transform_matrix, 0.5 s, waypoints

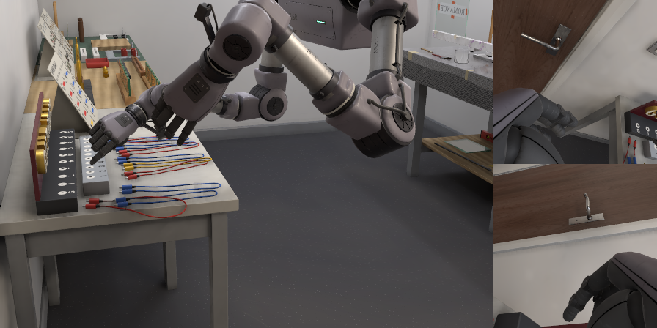R 553 -246 127, 68 -24 -69, 54 81 25, 10, tips 15 29 124, 22 64 126, 5 43 75, -11 40 67, -27 38 60. L 498 250 379, -33 -83 -46, -84 3 55, 96, tips 15 12 123, 26 -105 124, 5 -106 125, -16 -106 122, -40 -102 103. Base. Camera 895 1269 648, -43 -84 -34, -89 45 0
right matrix: -0.495 0.536 0.684 0.553 0.543 0.805 -0.238 -0.246 -0.678 0.254 -0.689 0.127; gripper: 0.010; thumb: 0.015 0.029 0.124; index: 0.022 0.064 0.126; middle: 0.005 0.043 0.075; ring: -0.011 0.040 0.067; little: -0.027 0.038 0.060
left matrix: 0.442 -0.835 -0.326 0.498 -0.562 0.025 -0.827 0.250 0.699 0.549 -0.458 0.379; gripper: 0.096; thumb: 0.015 0.012 0.123; index: 0.026 -0.105 0.124; middle: 0.005 -0.106 0.125; ring: -0.016 -0.106 0.122; little: -0.040 -0.102 0.103
base: 0.000 0.000 0.000

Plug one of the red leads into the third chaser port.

right matrix: -0.494 0.536 0.684 0.553 0.543 0.805 -0.238 -0.246 -0.679 0.254 -0.689 0.117; little: -0.027 0.038 0.059
left matrix: 0.442 -0.836 -0.326 0.498 -0.562 0.025 -0.827 0.250 0.699 0.549 -0.458 0.368
